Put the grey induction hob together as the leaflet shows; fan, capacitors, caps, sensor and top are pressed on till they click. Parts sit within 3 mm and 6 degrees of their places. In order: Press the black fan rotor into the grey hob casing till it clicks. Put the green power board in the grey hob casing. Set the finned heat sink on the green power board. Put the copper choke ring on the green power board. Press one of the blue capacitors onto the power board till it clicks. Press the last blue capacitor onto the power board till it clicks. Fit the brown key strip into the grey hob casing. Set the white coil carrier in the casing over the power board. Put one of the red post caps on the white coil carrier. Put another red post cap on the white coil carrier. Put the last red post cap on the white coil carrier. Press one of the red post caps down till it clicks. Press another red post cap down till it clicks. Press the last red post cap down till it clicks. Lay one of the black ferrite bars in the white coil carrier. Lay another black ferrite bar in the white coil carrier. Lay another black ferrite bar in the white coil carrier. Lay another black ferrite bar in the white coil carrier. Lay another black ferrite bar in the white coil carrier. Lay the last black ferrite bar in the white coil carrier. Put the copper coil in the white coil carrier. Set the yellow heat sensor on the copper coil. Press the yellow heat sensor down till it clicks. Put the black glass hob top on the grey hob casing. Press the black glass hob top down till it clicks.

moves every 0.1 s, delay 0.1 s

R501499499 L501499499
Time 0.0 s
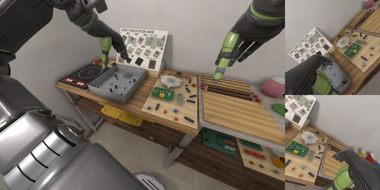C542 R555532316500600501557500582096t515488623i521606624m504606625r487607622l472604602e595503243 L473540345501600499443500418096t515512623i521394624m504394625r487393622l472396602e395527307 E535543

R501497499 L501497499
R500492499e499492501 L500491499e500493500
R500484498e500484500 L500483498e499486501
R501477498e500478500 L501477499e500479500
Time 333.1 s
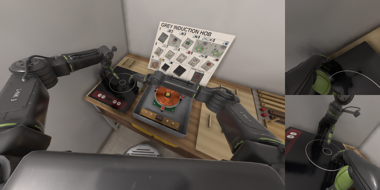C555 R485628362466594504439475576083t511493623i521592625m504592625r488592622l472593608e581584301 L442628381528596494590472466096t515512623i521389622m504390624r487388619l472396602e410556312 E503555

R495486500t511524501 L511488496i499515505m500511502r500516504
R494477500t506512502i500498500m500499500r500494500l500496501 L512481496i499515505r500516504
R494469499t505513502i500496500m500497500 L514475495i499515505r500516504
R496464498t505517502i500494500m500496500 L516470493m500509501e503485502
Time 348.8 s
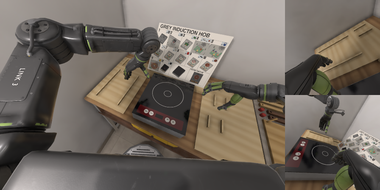C555 R580592310464593503438474574075t515502624i521591625m504592625r488593622l472593608e631542221 L494594351521598501592480467096t515512623i521396625m505393625r488393622l472396602e435533318 E503555

hold
hold
hold
hold
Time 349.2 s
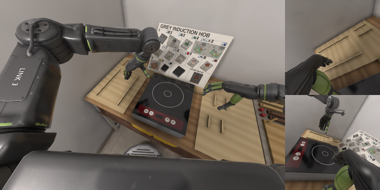C555 R580592310464593503438474574075t515502624i521591625m504592625r488593622l472593608e631542221 L494594351521598501592480467096t515512623i521396625m505393625r488393622l472396602e435533318 E503555

done
